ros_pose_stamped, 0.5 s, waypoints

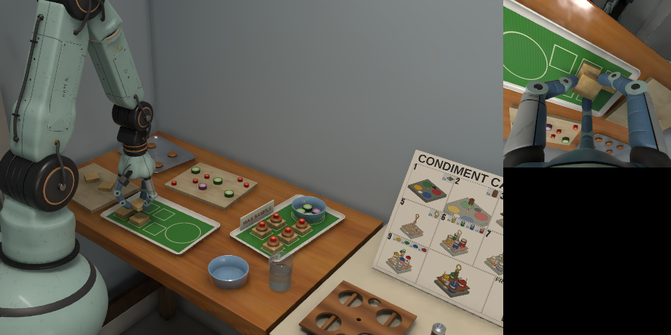R 256 34 865, 0 1 -100, 5 100 1, 37, tips 0 -24 146, 24 13 146, -24 13 146. Base. Camera -595 -939 1663, 71 51 -48, 60 -80 3
pose: {position: {x: 0.2565, y: 0.0341, z: 0.8650}, orientation: {x: 0.023, y: 1.000, z: 0.007, w: 0.001}}
gripper: {position: 0.0367}
thumb: {thumb_x: 0.0000, thumb_y: -0.0241, thumb_z: 0.1457}
index: {index_x: 0.0242, index_y: 0.0130, index_z: 0.1463}
middle: {middle_x: -0.0239, middle_y: 0.0134, middle_z: 0.1462}
base: {forward: 0.0000, left: 0.0000, turn_left: 0.000}

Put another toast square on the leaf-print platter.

pose: {position: {x: 0.2586, y: -0.0200, z: 0.8544}, orientation: {x: -0.002, y: 1.000, z: 0.001, w: 0.000}}
gripper: {position: 0.0220}
thumb: {thumb_x: 0.0000, thumb_y: -0.0179, thumb_z: 0.1437}
index: {index_x: 0.0141, index_y: 0.0078, index_z: 0.1428}
middle: {middle_x: -0.0140, middle_y: 0.0082, middle_z: 0.1428}
